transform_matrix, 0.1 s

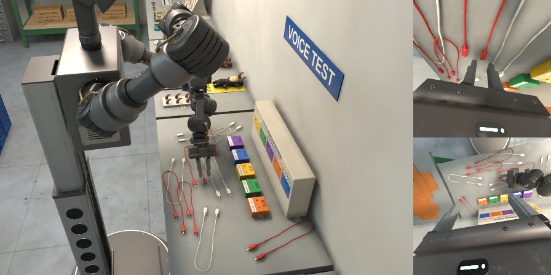R 345 -177 474, 0 0 -100, 0 100 0, 110. L 400 -31 45, 1 -50 -87, 100 2 0, 24. Base. Camera 180 -1137 1086, 16 78 -60, 98 -20 0
right matrix: -1.000 0.000 0.001 0.345 0.000 1.000 0.002 -0.177 -0.001 0.002 -1.000 0.474; gripper: 0.110
left matrix: -0.016 1.000 0.011 0.400 0.868 0.019 -0.496 -0.031 -0.497 0.002 -0.868 0.045; gripper: 0.024
base: 0.000 0.000 0.000

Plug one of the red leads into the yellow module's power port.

right matrix: -1.000 0.000 0.002 0.345 0.000 1.000 0.002 -0.176 -0.002 0.002 -1.000 0.474
left matrix: -0.016 1.000 0.011 0.400 0.868 0.019 -0.497 -0.031 -0.497 0.001 -0.868 0.041
